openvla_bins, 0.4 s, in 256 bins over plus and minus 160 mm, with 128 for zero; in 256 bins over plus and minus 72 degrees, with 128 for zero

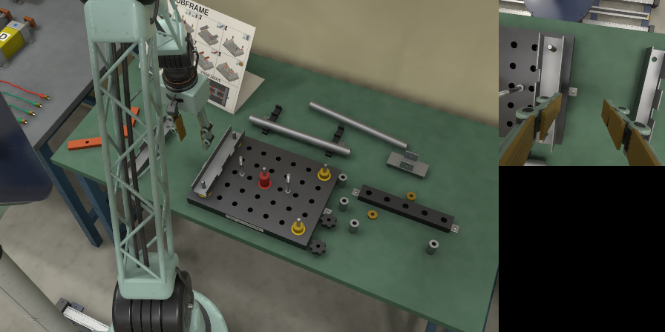R -163 -84 1571, 5 58 81, -89 -33 30, 74. Base. Camera 1368, -4 -57 -82

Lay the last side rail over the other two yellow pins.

59 108 148 128 129 129 108 128 128 128
